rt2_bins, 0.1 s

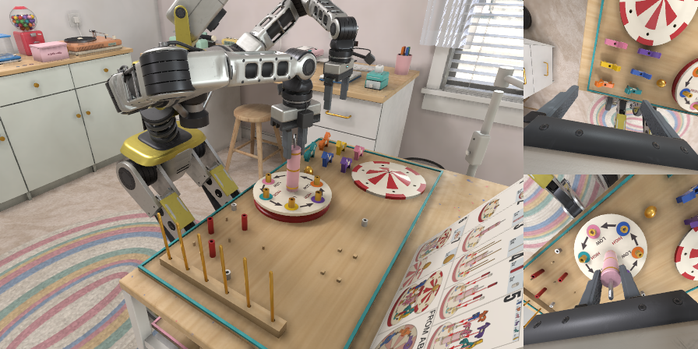R 423 -55 150, 0 0 -100, 39 92 0, 31. L 384 269 185, 0 0 -100, 0 -100 0, 110. Base. Camera 793 -739 527, -49 72 -50, 83 56 0

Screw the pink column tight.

0 128 128 128 128 128 90 202 128 128 128 128 128 128 0 128 128 128
